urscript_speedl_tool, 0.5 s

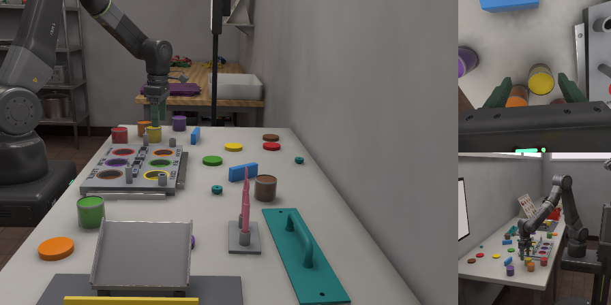R -222 334 1255, 0 100 0, -11 0 -99, 78. Base. Camera 1268, 1 33 94, 100 -4 0

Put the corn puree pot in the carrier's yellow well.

speedl(in_tool([-0.029, 0.020, 0.000, 0.00, 0.00, 0.16]), a=5)
rq_move(74)
set_base([0.000, 0.000, 0.000])
